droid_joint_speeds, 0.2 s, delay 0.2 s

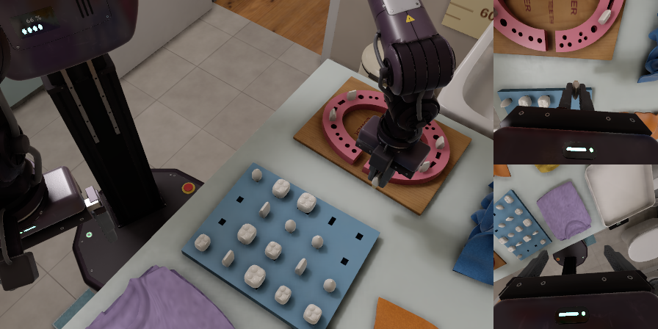R joints 134 21 -123 93 -74 39 155, 487 -133 331, 1 1 -100, 1 -100 -1, 110. L joints 99 58 -119 80 -71 9 42, 495 397 109, 0 0 -100, 94 34 0, 13. Torso joints 789. Base. Camera 788 -42 831, -50 27 -82, 49 87 -1

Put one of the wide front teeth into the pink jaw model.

[0.01, 0.03, 0.00, 0.03, 0.00, -0.01, 0.00, 0.00, -0.07, 0.03, -0.10, -0.73, 0.03, 0.25, -0.99, 1.00, 0.000, 0.000, 0.000, 0.00]
